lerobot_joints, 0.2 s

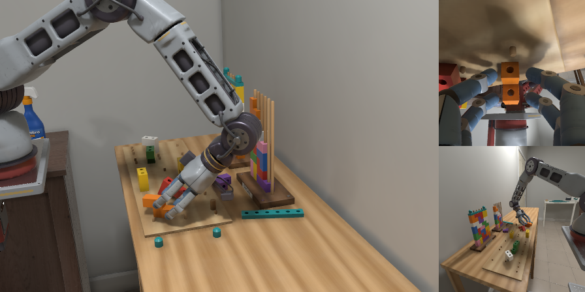R joints 31 55 90 -1 80 89, 637 -234 883, -61 35 -71, -50 -87 0, 35, tips 19 -25 147, 18 26 147, -18 26 147, -18 -26 147. Torso joints 453. Camera 498 -1220 1386, 24 91 -35, 96 -27 -4
{"j1.pos": 31.4, "j2.pos": 54.6, "j3.pos": 90.2, "j4.pos": -0.9, "j5.pos": 79.8, "j6.pos": 89.2, "grip.pos": 28, "thumb_x.pos": 18.5, "thumb_y.pos": -25.4, "thumb_z.pos": 146.6, "index_x.pos": 18.4, "index_y.pos": 25.7, "index_z.pos": 147.0, "middle_x.pos": -18.4, "middle_y.pos": 26.1, "middle_z.pos": 147.0, "ring_x.pos": -18.4, "ring_y.pos": -26.1, "ring_z.pos": 147.0, "t1.pos": 452.7}

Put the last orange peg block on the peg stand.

{"j1.pos": 31.5, "j2.pos": 54.5, "j3.pos": 90.6, "j4.pos": -1.0, "j5.pos": 79.4, "j6.pos": 89.2, "grip.pos": 29, "thumb_x.pos": 18.5, "thumb_y.pos": -26.0, "thumb_z.pos": 146.3, "index_x.pos": 18.4, "index_y.pos": 25.6, "index_z.pos": 147.1, "middle_x.pos": -18.4, "middle_y.pos": 26.0, "middle_z.pos": 147.1, "ring_x.pos": -18.4, "ring_y.pos": -26.0, "ring_z.pos": 147.1, "t1.pos": 452.8}
